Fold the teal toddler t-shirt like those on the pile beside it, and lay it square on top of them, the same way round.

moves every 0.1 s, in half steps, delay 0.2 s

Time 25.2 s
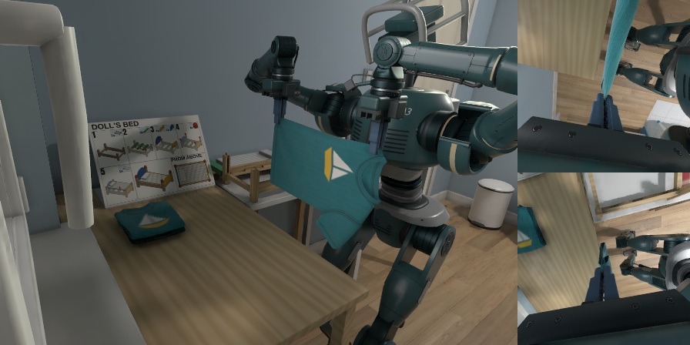C520 R518551506500600500581500559004e501524573 L570551435500600500581500559004e621506381

hold
hold
hold
hold
hold
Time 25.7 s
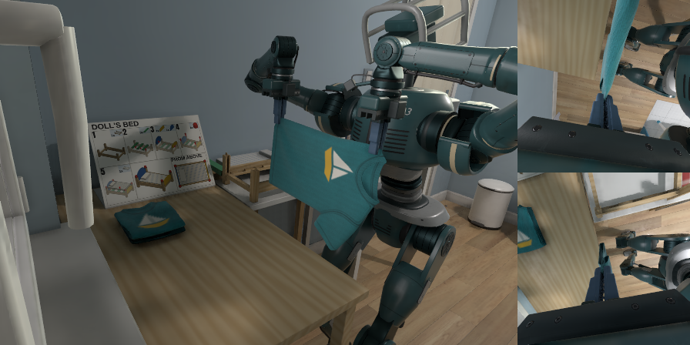C520 R518551506500600500581500559004e501524573 L570551435500600500581500559004e621506381

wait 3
R500514500 L500514500
R498528499 L498528499
R496534498 L496536498
R497534497 L496534498
R497534497 L497534497
R495534496 L495534496
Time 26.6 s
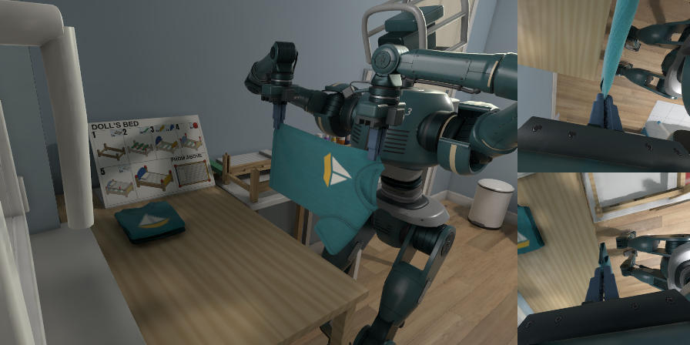C520 R518556506500600500581500558004e501526574 L569556435500600500581500559004e620508380

R493532495 L493532495
R492532494 L493530495
R492530494 L493530495e497508497
R492530494 L490530492
R487528490 L487528490
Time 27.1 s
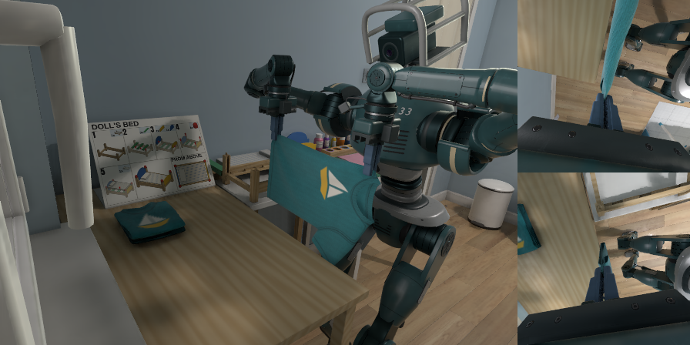C520 R517564505500600501581499558004e500530574 L568564434500600500581500559004e619512378

R482526486e497502497 L482526486
R476526484 L476526484
R472524480 L472526480
R467526476 L467526476
R463526474 L464524472
